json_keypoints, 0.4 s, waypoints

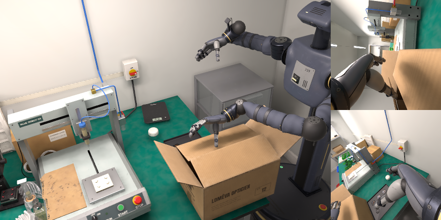R 495 -277 1246, 62 50 -61, 56 -82 -11, 96, tips 15 -12 123, 21 106 124, 4 106 125, -13 107 122, -28 104 102. L 707 78 1050, 62 47 -63, -74 60 -29, 96, tips 15 12 123, 21 -106 124, 4 -106 125, -13 -107 122, -28 -104 102. Camera 1188 975 1939, -27 -77 -58, -92 38 -7
{"right": {"points": [421.2, -337.2, 1319.3, 462.4, -229.5, 1252.7, 527.7, -324.5, 1240.3], "thumb": [14.9, -12.0, 123.1], "index": [21.1, 105.6, 124.2], "middle": [3.9, 106.3, 125.3], "ring": [-12.6, 106.7, 121.6], "little": [-28.2, 104.3, 102.2]}, "left": {"points": [632.3, 22.1, 1125.3, 663.6, 113.0, 1033.1, 750.0, 43.2, 1066.5], "thumb": [15.0, 12.0, 123.1], "index": [21.1, -105.7, 124.2], "middle": [4.0, -106.2, 125.3], "ring": [-12.6, -106.9, 121.5], "little": [-28.2, -104.4, 102.2]}}

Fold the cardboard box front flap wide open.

{"right": {"points": [420.8, -337.2, 1319.5, 462.1, -229.5, 1252.8, 527.3, -324.6, 1240.4]}, "left": {"points": [632.0, 48.3, 1098.2, 663.5, 139.2, 1006.0, 749.8, 69.3, 1039.5]}}
